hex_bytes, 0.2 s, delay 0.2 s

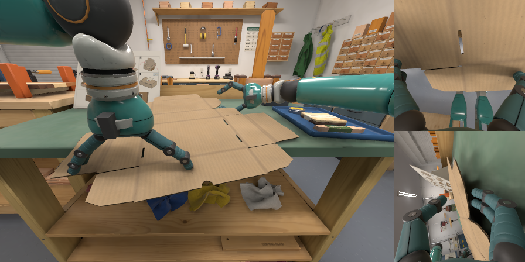R 102 102 538, -85 22 48, 19 98 -12, 46, tips 0 -33 145, 12 31 146, -12 31 146. L -118 172 202, -6 99 13, 100 5 5, 126, tips 0 102 126, 12 -101 129, -12 -101 129. Base. Head 0 24. Camera 1012, 0 41 91, 100 0 0

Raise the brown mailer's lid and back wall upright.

8008008008008008009FB8008008008008008008008008008B381576E7FD7F5807000800800800800800800800800800800800800800800
